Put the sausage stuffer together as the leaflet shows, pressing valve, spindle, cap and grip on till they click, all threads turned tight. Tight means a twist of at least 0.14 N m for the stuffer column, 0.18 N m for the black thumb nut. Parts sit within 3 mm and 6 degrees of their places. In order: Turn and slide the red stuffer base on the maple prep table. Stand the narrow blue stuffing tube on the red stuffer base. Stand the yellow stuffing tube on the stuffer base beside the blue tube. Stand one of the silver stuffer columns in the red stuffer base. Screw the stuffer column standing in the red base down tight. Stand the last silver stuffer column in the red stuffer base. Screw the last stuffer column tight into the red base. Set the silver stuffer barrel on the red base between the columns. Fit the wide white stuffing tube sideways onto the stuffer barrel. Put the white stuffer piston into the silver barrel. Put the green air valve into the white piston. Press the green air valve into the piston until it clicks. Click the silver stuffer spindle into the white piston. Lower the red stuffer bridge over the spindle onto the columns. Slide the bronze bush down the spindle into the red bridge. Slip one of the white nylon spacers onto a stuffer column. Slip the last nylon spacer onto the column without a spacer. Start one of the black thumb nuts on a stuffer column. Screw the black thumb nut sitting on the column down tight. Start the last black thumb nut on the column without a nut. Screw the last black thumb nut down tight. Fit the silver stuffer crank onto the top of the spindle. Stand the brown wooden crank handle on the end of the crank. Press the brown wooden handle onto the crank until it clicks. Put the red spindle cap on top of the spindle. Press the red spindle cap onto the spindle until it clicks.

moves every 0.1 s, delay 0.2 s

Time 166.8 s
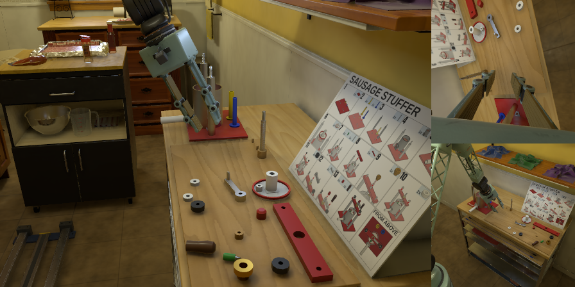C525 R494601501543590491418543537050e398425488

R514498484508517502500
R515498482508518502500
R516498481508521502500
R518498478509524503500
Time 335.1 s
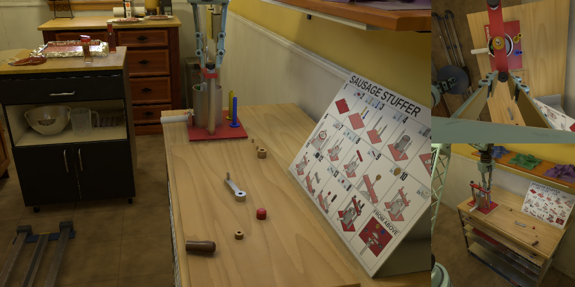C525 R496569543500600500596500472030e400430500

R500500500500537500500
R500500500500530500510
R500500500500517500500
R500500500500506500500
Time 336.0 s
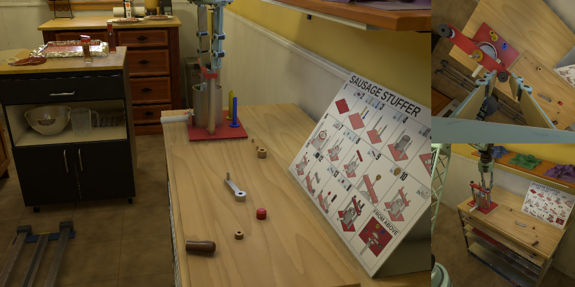C525 R496569543500600500563500423040e400430500

R500500500500465500500
R500500500500460500500
R500500500500458500500
R500500500500458500500
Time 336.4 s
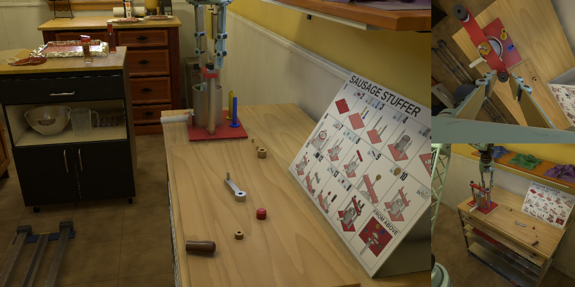C525 R496569543500600500592500460040e400430500

R500500500500458500500
R500500500500458500500
R500500500500459500500
R500500500500459500500
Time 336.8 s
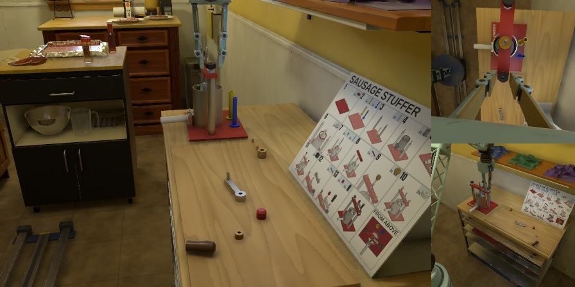C525 R496569543500600500596500529040e400429500

R500500500500458500500
R500500500500458500500
R500500500500458500500
R500500500499458500500
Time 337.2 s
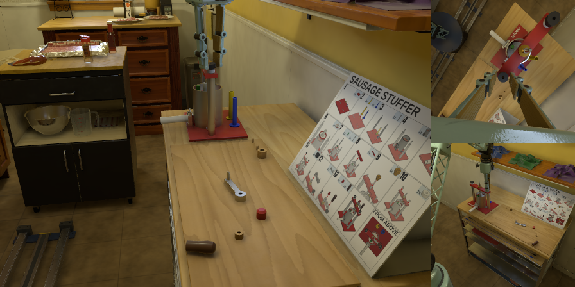C525 R496569543500600500567500574040e400429500

R500500500499458500500
R500501501500458500500
R500500500500458500500
R500500500500459500500
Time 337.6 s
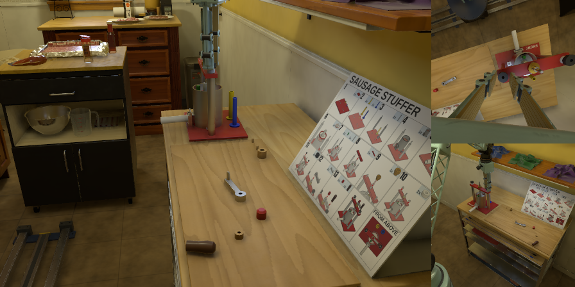C525 R496569543500600500503500600040e400430500

R500500500500459500500
R500500500500458500500
R500500500500458500500
R500500500500458500500
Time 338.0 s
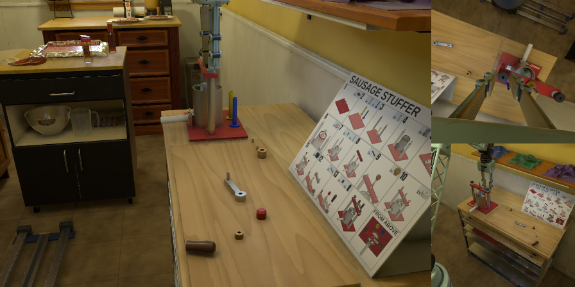C525 R496569543500600500450500587040e400429500

R500500500500458500500
R500500500500458500500
R500500500499458500500
R500500500499458500500
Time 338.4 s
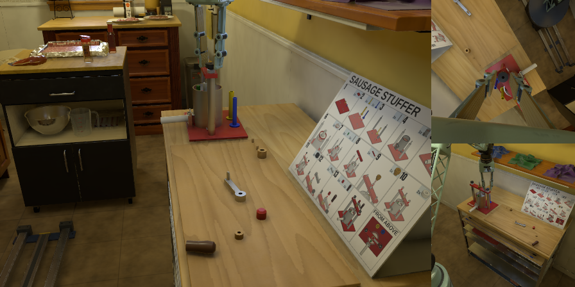C525 R496569543500600500406500534040e400429500

R500500500500458500500
R500500500500459500500
R500500500500458500500
R500500500500458500500
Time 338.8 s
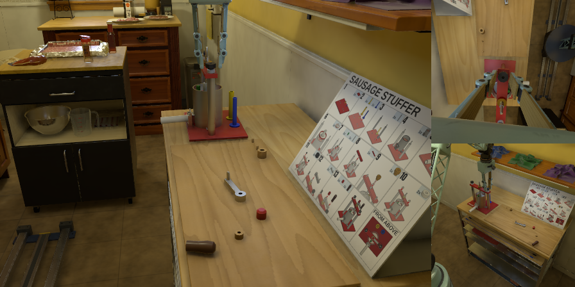C525 R496569543500600500404500473040e400430500

R500500499500458500500
R500500500500458500500
R500500500500458500500
R500500500500459500500
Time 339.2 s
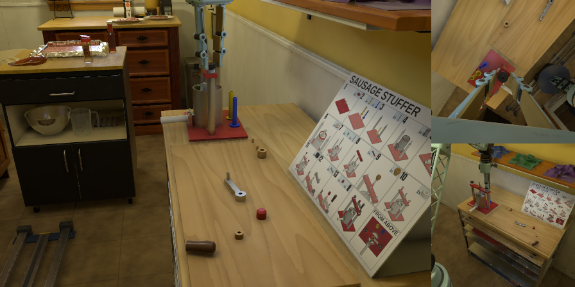C525 R496569543500600500432500426040e400429500

R500500500500458500500
R500500500500459500500
R500500500500464500500
R500500500500470500460
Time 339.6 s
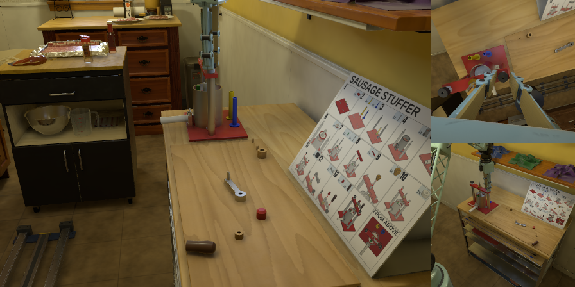C525 R495569543500600500495500400040e400429500

R500500500500483500500
R500500500500494500500
hold
hold
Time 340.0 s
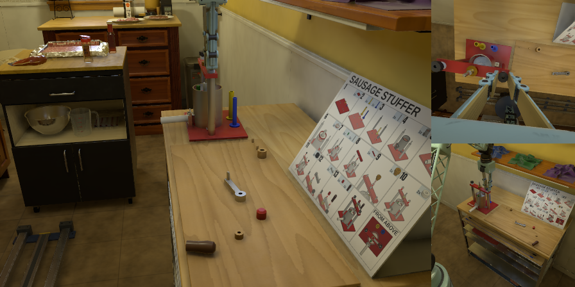C525 R496569543500600500516500401029e400429500

hold
R500500500500512500500
R500500500500525500500
R500500500500535500500
R500500500500540500500
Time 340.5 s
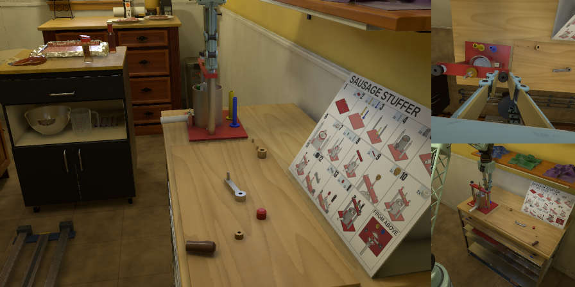C525 R496569543500600500499500400029e400429500

R500500500500542500500
R500500500500542500500
R500500500500542500500
R500500500500542500500
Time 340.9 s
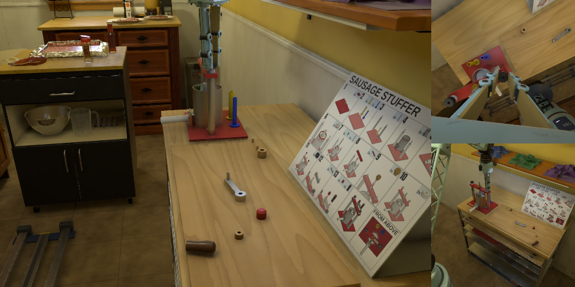C525 R496569543500600500436500424029e400429500

R500500500500542500500
R500500500500542500500
R500500500500542500500
R500500500500542500500
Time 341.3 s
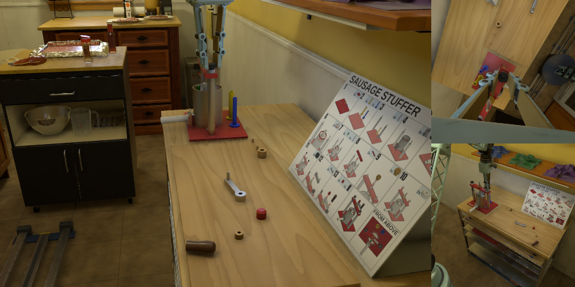C525 R496569543500600500405500468029e400430500

R500500500500542500500
R500500500500542500500
R500500500500542500500
R500500500500542500500
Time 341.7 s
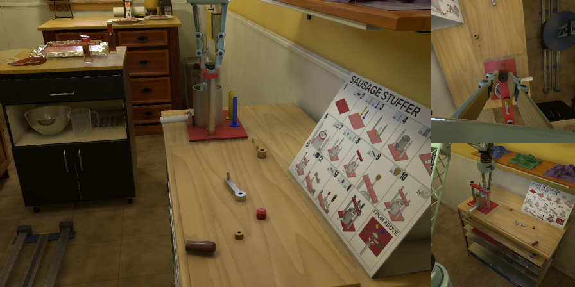C525 R496569543500600500405500530029e400430500

R500500500500542500500
R500500500500542499500
R500500500500542499500
R500500500500542500500
